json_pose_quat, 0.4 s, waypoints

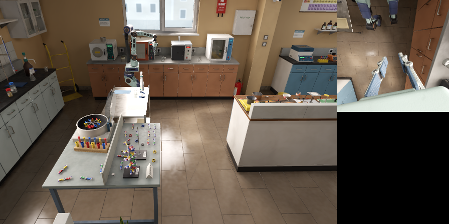R 384 123 397, 1 0 -100, -23 97 0, 40. Base. Camera 274 -3516 1351, 8 86 -51, 100 -9 1
{"arm": {"position": [0.384, 0.123, 0.397], "rotation": [0.004, -0.117, 0.993, 0.001], "gripper": 0.040}, "base": [0.000, 0.000, 0.000]}

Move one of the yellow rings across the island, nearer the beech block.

{"arm": {"position": [0.384, 0.122, 0.396]}, "base": [0.129, -0.004, -0.164]}
